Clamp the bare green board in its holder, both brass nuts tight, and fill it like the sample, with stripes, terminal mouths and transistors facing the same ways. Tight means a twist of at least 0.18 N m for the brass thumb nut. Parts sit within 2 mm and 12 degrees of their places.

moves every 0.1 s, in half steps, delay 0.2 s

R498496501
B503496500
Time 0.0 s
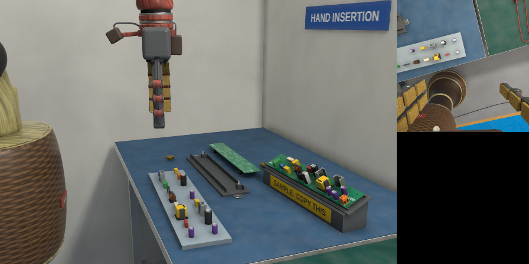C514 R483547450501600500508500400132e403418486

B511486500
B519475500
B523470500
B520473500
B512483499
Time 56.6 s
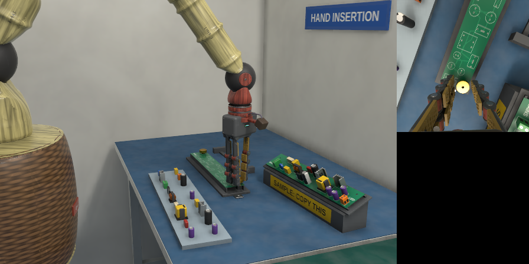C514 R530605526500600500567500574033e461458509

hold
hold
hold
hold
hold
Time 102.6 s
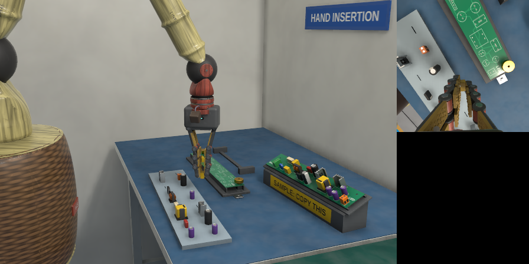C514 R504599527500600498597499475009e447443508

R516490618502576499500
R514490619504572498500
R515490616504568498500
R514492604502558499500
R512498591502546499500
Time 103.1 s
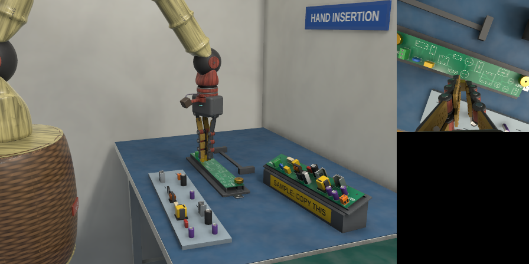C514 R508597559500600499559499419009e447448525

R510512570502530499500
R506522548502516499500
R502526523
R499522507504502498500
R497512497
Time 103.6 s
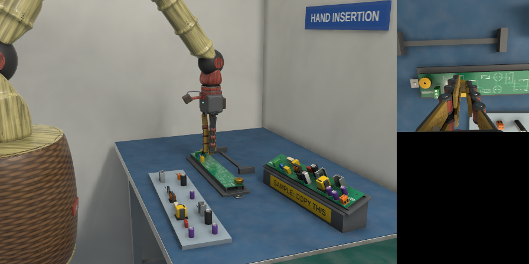C514 R511600580500600499531499405009e449456537

hold
R499496498500500500500
hold
hold
R497500499
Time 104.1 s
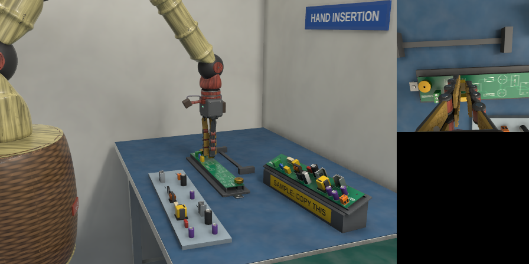C514 R511603580500600500531500405009e450458538

R497504499
R498504501
R500502500
R499498498500500500500
R500496496
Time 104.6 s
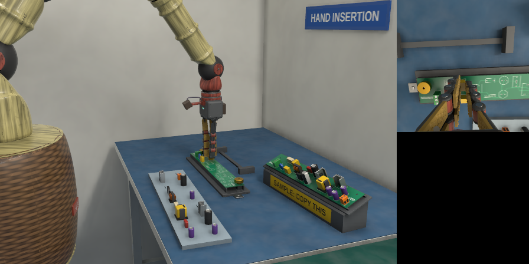C514 R511605580500600500531500405009e451459539

R498498496
R497504499
hold
hold
R497500499500500500510
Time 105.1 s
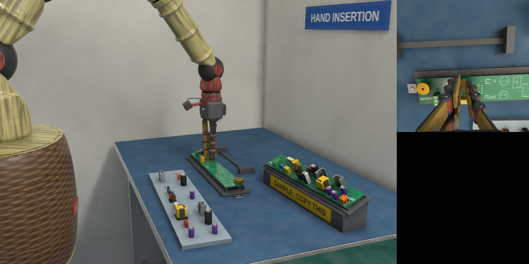C514 R511605580500600500531500405009e451460539

R497500499500500500505
hold
hold
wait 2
R499486498
R498470496
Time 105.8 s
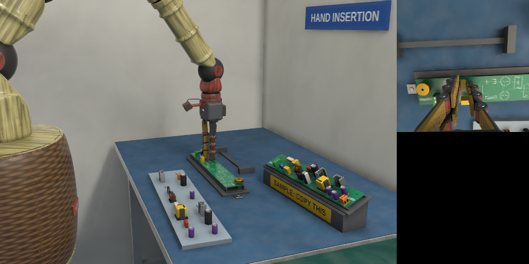C514 R511606580500600499531499405014e451460539

R497454493
R494446481500502500500
R486454454500514500508
R474472417500536500500
R466490390500554500500
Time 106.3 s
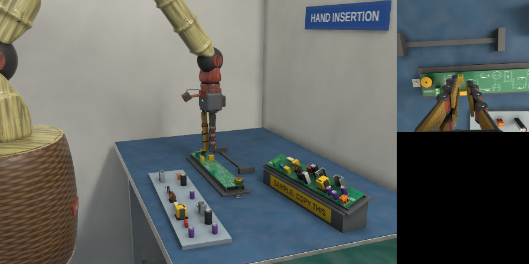C514 R511597578501600500529500404014e448454537

R466496380500564500500
R463500379498570501500
R463502379498574501500
R463502379498576501500
R462502377498576501500
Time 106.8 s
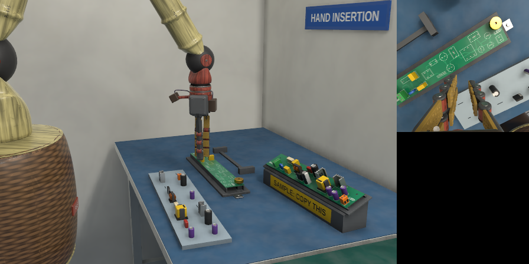C514 R502595548500600500474500403022e443444521

R462502377498576501500
R463502379498574501500
R465500384498566501500
R468500396497558499500
R473502411496546500500
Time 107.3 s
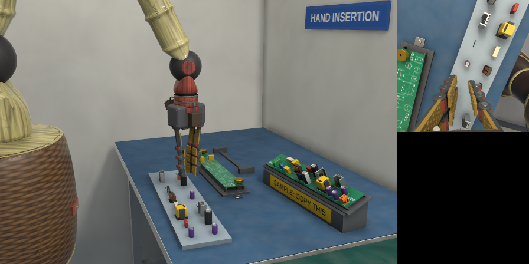C514 R492597515500600501418501443022e440438504

R478506427496534502500
R485512447498522501500
R492518468
R496516486
hold
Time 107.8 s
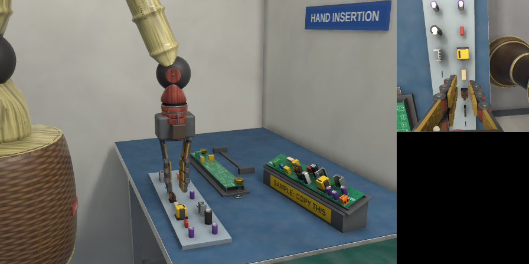C514 R487599495500600501403500474022e438437493

R497498499
hold
hold
R499510498
R501522497
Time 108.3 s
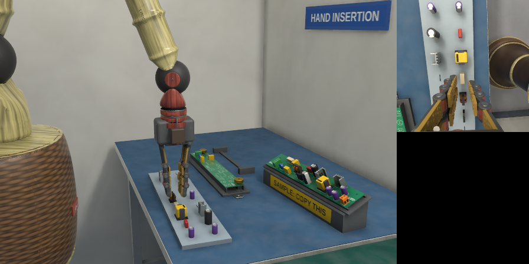C514 R487601494500600500404500473022e439438492

R499528498
R499528498
R497522499
R497514499500500500478
R497506499
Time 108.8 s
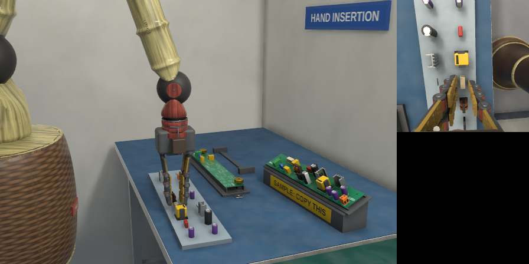C514 R487608494500600500404500473022e444442492

hold
hold
hold
hold
hold
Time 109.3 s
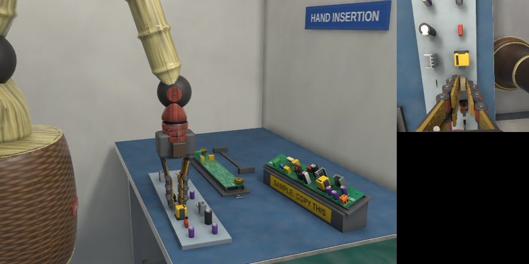C514 R487609494500600500404500473011e445444492

hold
R497496499
R497486499
R498474501
R501458508
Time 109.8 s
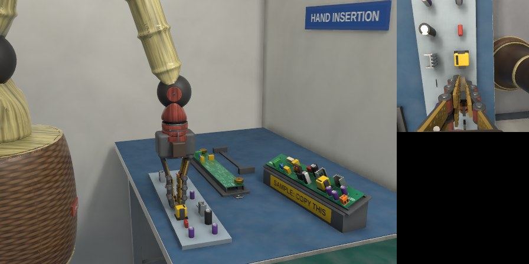C514 R487609494500600500404500473009e445444492

R504450524
R516454559
R522470593500498500500
R529482614
R530486620
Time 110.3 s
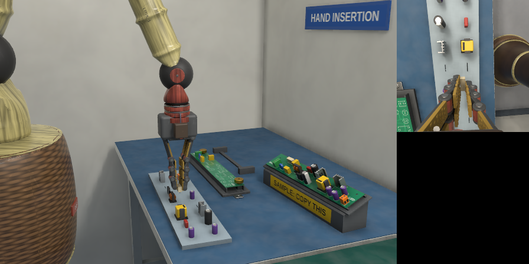C514 R489599503500600499404500473009e439438496

R528488621
R528488621504498498500
R528488621
R528488621503498501500
R531488622
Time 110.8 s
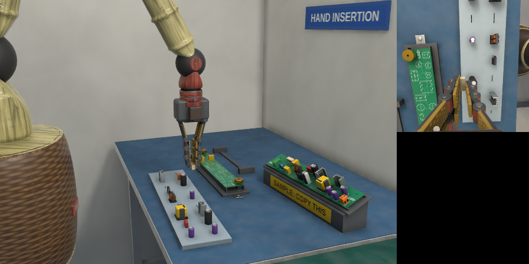C514 R497596536500600499404500471009e441440513

R530488620502498499500
R530488620
R529488618504498498500
R526498607
R521510591
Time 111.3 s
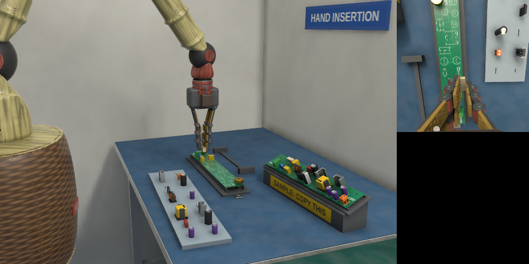C514 R505593570500600498405499470009e443447530

R513530558
R508544527
R501544506
R497530499
R498512496
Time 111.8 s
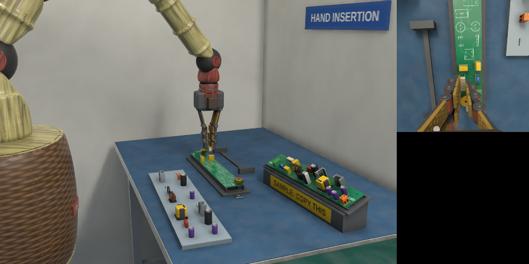C514 R510601588500600499405500470009e448458541

hold
R499496498
hold
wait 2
R497500499500498500500
R497504499
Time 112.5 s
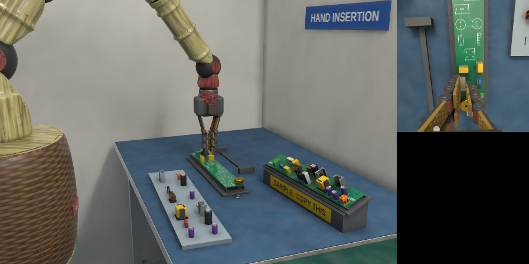C514 R510604588500600500405500470009e449460542

R499504498500498500500
R500502496
R498500495
R494502496
R495504498
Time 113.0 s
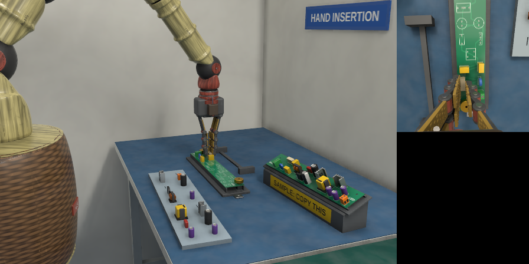C514 R510605588500600500405500468009e450461543

R497508497
hold
R498510496
hold
hold
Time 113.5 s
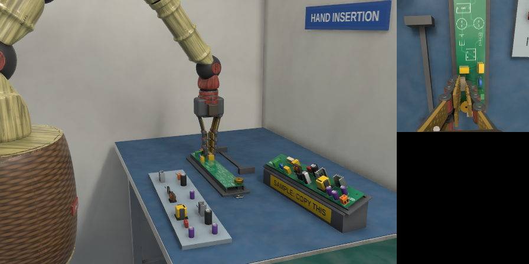C514 R510605588500600500405500468009e450461543

R497502497
R497496497
R496496495
R495498494
R494498496
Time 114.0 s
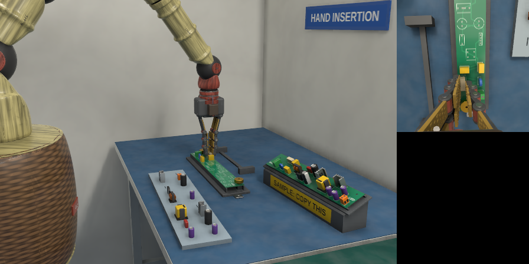C514 R510605588500600500405500468009e450461543

R494498501
R499496503
R503496501
R504496498
R500498496
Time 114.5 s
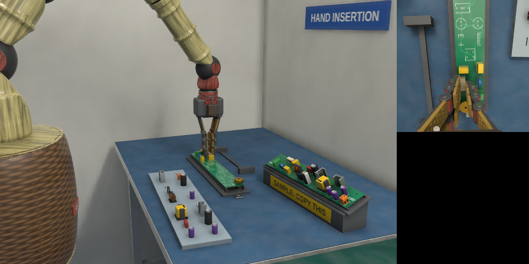C514 R509605588500600499405500468009e449461543

R498498496
R495498498
R496500500
R499502498
R499502498
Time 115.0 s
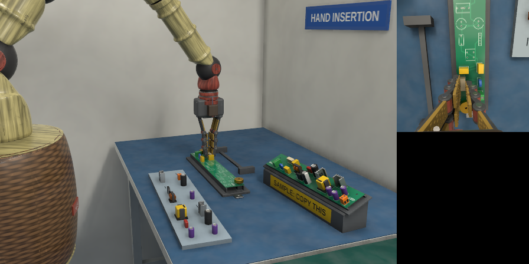C514 R509605588500600500405500468009e449461543

hold
hold
R499500498500500500510
R499500498500500500505
hold
hold
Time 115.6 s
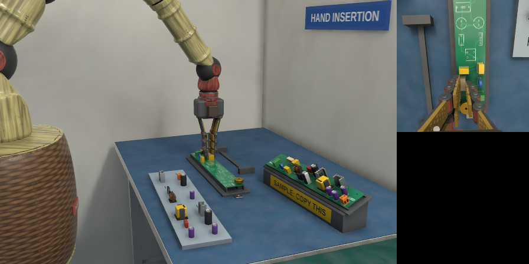C514 R510606588500600500405500468009e450462543

hold
R497494497
R497486497
R497472499
R498456496
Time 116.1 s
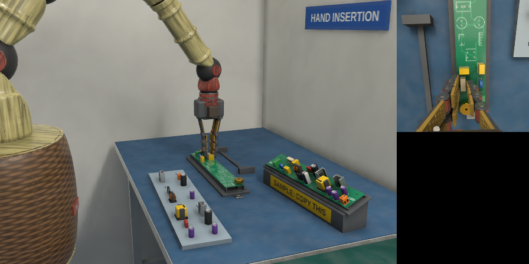C514 R510606588500600500405500468014e450462543

R496442491
R489444466500502500515
R476460427
R466482395
R462494381
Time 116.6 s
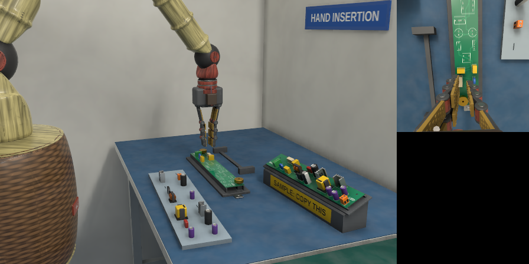C514 R508595583500600500405500469014e446454539

R461502379500502500500
R460504382498504501500
R459504380
R461504379498502501500
R461504379
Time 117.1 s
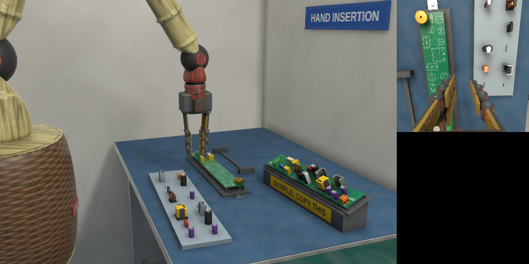C514 R498595551500600500404501471029e441443523

R461502379498502501500
R462502386498502501500
R467502397498502501500
R470506413498502501500
R477508429
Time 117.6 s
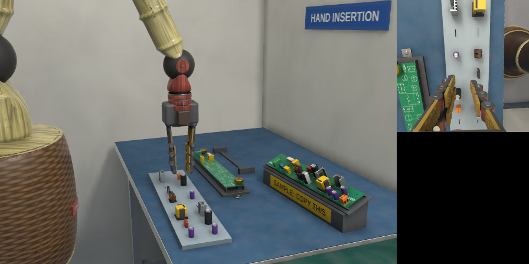C514 R488596519500600501404500472029e437437506

R483512448
R491516469
R494514487
R498506495
hold
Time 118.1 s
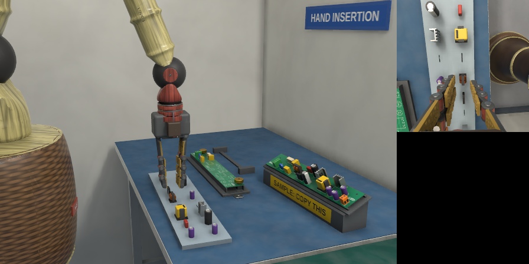C514 R484600505500600500404500473029e437437498

R499496498
hold
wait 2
R501498497
hold
R499498498
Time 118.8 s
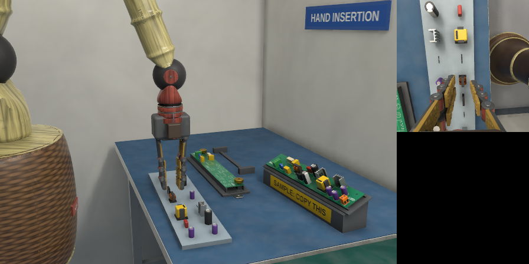C514 R484601505500600500404500473029e437438498

hold
hold
R497508499
R497520499
R497526499
R497524499
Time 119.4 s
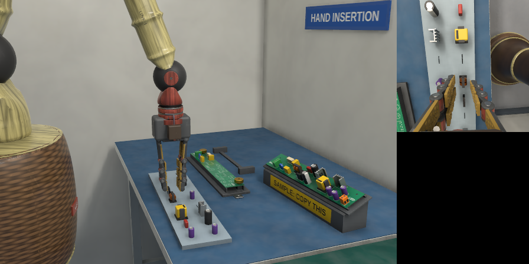C514 R484602505500600500404500473029e438438498

R497518499
R499512498500500500480
R499506498
hold
hold
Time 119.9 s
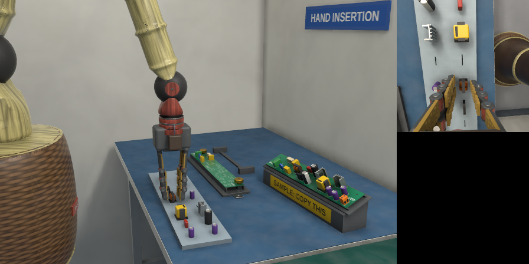C514 R484608505500600500404499473029e443443499

hold
hold
hold
hold
hold
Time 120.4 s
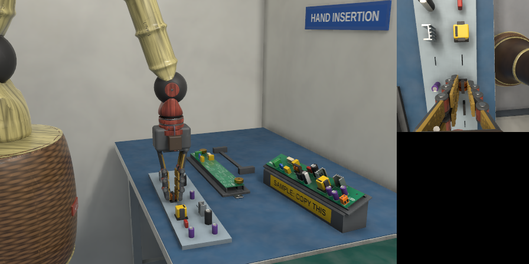C514 R484608505500600500404500473016e443443499

hold
R499494498
R499486498
R499472498
R499452498
R501440506
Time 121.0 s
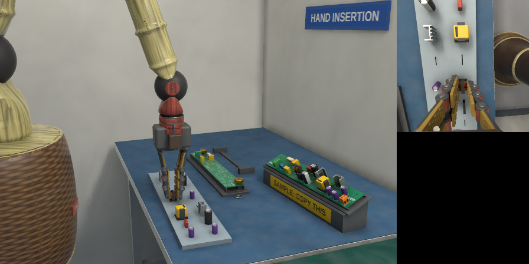C514 R484607505500600500404500473016e443443499

R514444540
R531458578
R542482604500498500500
R547498615
R546506617503498501500
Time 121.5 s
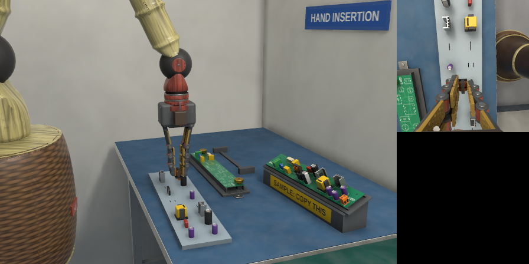C514 R489594517500600499404500473016e436436503

R546504617503496501500
R544504616504496498500
R545504614
R541504605504498498500
R537506593502498499500
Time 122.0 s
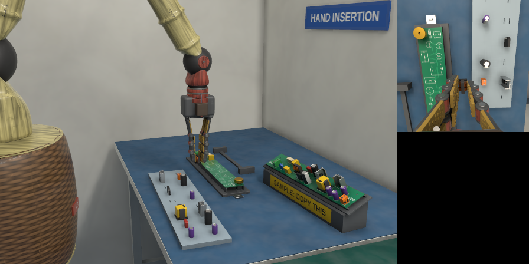C514 R502596549500600499405499470016e442443519

R529512575
R521520556
R512522532
R504522514
R501512502
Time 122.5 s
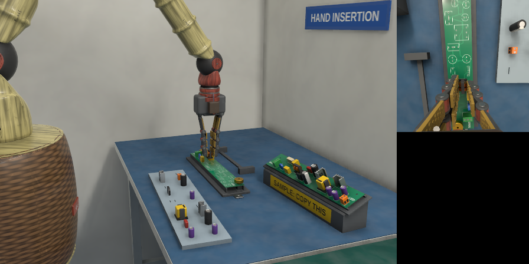C514 R510600571499600499405499469016e448453532

hold
hold
hold
R497502499
R496506502
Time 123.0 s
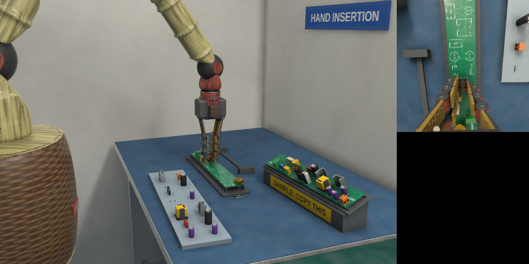C514 R510603572500600500405500469016e450456534

R497504499
R501500497
R498498496502502499500
R497496497
R497498499
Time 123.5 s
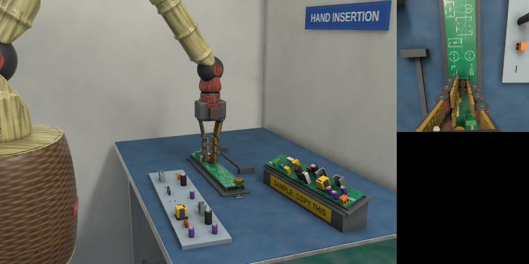C514 R510604572500600500405500469016e450457534

R497504499
hold
Re515506509
hold
hold
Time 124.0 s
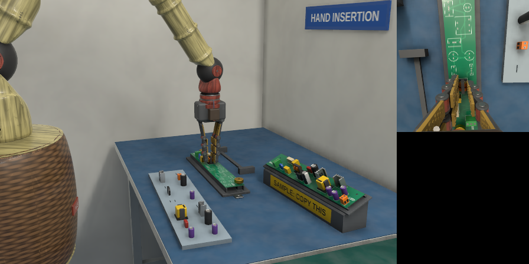C514 R510605572500600500405500470016e450457534

R499498498500500500510
R499498498500500500505
hold
hold
hold
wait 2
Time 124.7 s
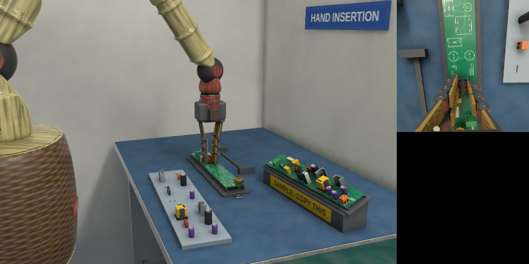C514 R510605572500600500405500470022e451457535

hold
R499492498
R499470498
R498448495
R495446478
